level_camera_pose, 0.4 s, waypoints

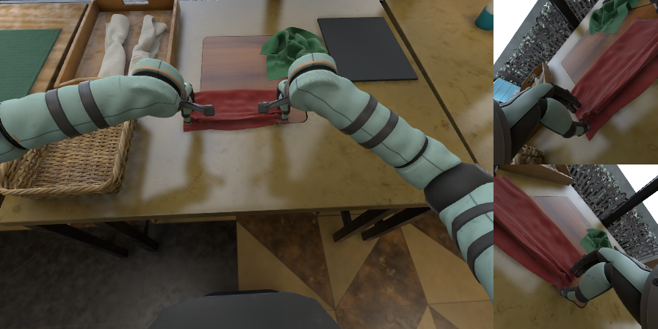R 93 454 397, 0 100 0, -6 0 100, 30, tips 13 18 105, 17 60 105, 3 60 105. L -131 452 385, 0 100 1, 5 1 -100, 29, tips 13 -19 104, 18 -60 105, 3 -60 105. Base. Head -3 46. Camera 483, 1 88 48, 100 -1 0
R523613349500600500494500600030t500500500i500500500m500500500 L467613346500600501505501400029t500500500i500500500m500500500 B500500500 E500500

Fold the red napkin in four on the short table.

R523612352500600500494500600027t500501500i500498500m500500501 L467611349500600501505501400022t500493499i499503500m500502500
